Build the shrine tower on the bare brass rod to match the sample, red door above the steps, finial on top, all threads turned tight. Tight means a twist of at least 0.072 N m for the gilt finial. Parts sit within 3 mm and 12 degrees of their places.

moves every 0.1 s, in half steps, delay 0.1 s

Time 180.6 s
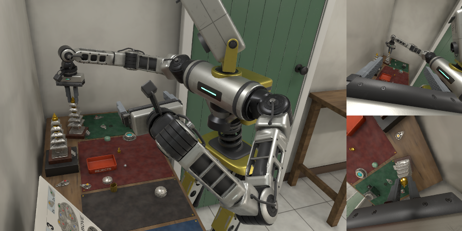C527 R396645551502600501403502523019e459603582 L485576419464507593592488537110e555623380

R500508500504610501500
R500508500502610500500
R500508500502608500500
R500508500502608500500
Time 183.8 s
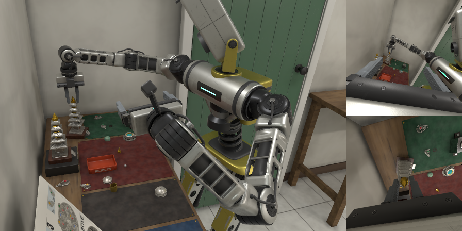C527 R396645551502600502587497550028e458603581 L484576419464507593592488537110e555623380

R500500500496398499500
R500500500496398499500
R500500500498396500500
R500500500498396500500
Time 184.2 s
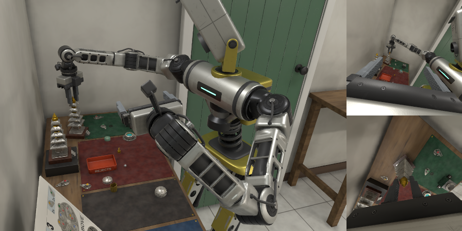C527 R396645551502600501526498597028e459603582 L484576419464507593592488537110e555623380

R500500500498396500500
R500500500498398500500
R500500500498398500500
R500500500499396498500
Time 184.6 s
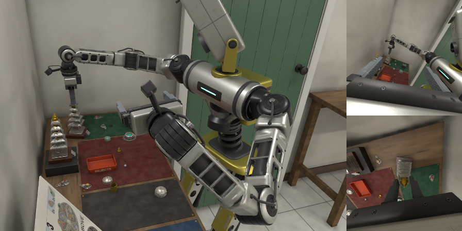C527 R396645551502600501450500587028e459602582 L484576419464507593592488537110e555623380

R500500500499396498500
R500500500498398500500
R500500500496398499500
R500500500499396498500
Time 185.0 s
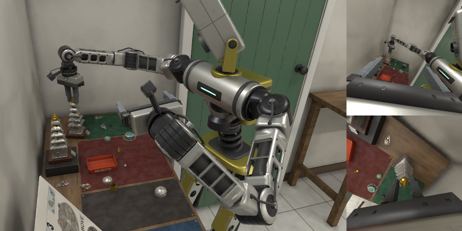C527 R396645551502600501403502526028e459602582 L484576419464507593592488537110e555623380

R500500500498396500500
R500500500498396500500
R500500500499398498500
R500500500499398498500
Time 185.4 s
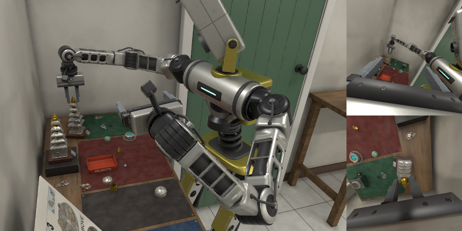C527 R396645551502600502414503450028e459602582 L484576419464507593592488537110e555623380

R500500500498396500500
R500500500496396499500
R500500500499420498500
R500500500500462500500
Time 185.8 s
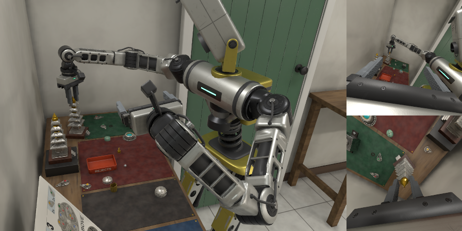C527 R396645551502600501471502404028e459602582 L484576419464507593592488537110e555623380

hold
hold
R500500500500502500472
hold
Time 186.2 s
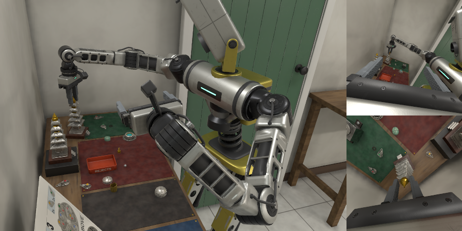C527 R396645551502600501472502404021e459601582 L484576419464507593592488537110e555623380

hold
hold
R500502500500508500500
R500506500500524500500
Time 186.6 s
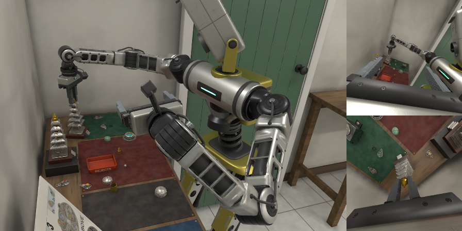C527 R396645551502600501470502405019e459601582 L484576419464507593592488537110e555623380

R500508500500550500500
R500508500502582500500
R500508500502602500500
R500508500502608500500
